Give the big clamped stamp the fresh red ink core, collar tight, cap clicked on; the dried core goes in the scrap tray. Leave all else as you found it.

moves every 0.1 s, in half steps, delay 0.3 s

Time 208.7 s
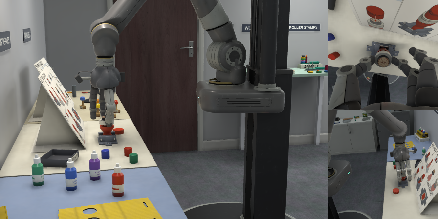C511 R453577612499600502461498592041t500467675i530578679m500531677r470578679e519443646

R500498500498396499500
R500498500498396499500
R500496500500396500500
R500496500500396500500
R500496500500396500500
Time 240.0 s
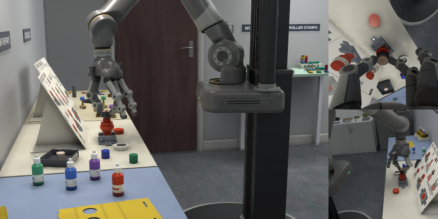C511 R453571612502600499584497446028t500472675i530595676m500523677r470597675e510447671

R500514500
R500514500
R502510501
R500506500
R500502500
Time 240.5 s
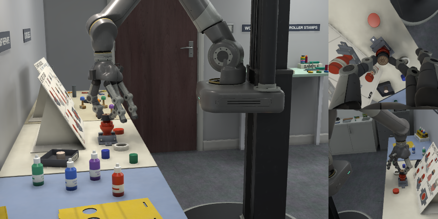C511 R453574612502600499584497446028t500472675i530595676m500523677r470595676e508448670

hold
hold
R500500500500498500500t500505499m500493498
Rt500499500m500499500
Rt500498500m500501500
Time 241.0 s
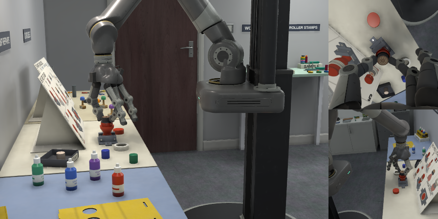C511 R453576612502600499584498446028t500472675i530595676m500523677r470595676e507448670

R500498500498498499500t500497500m500502500
R500492500t500496500m500504500
R502486501500500500500t500492500i500509496m500510500r500508496
R502478501t500487500i500519490m500515500r500517491
R502470497i500520489r500518489
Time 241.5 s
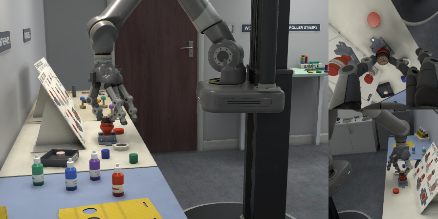C511 R453575612503600499585497448032t500470675i530595676m500525678r470595676e507448671

R507468483500496500500i500515490r500515490
R518474466500492500500i500508493m500503500r500511492
R529494447500490500500i500505496r500511491
R537516434500488500500i500506495
R539532430500488500500r500504496
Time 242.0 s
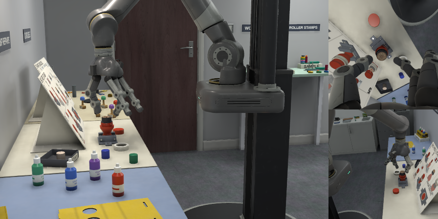C511 R454569611502600498586497449059t500458675i530615665m500540678r470613666e511446670

R537542434502486501500i500505496r500503497
R532550447500486500500i500505496r500503497
R524552459499486502500i500505496
R514546476499488502500i500503497r500503497
R507538488500488500500r500503497
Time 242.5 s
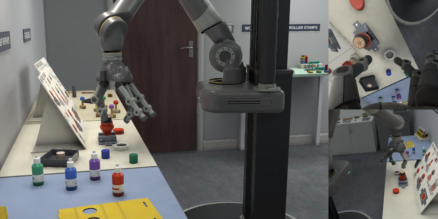C511 R464574594502600500591498459061t500457675i530620662m500541678r470620661e506448662

R503524495498490499500r500506494
R501512498497492501500
R500502500499494502500
R499500502
hold
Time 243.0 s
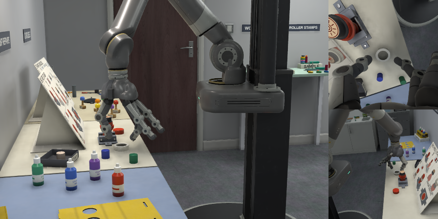C511 R468585587502600500595498470061t500457675i530624657m500541678r470617663e499454657

hold
R500512500
R500524500
R500528500
R500524500
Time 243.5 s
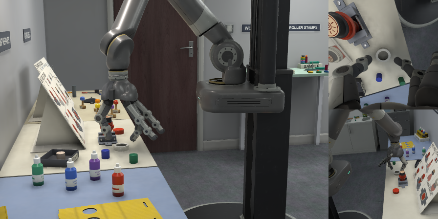C511 R468586588502600499596498472061t500457675i530625657m500541678r470619662e499454657

R502516501
R500510500
hold
hold
Rt500503500m500496500
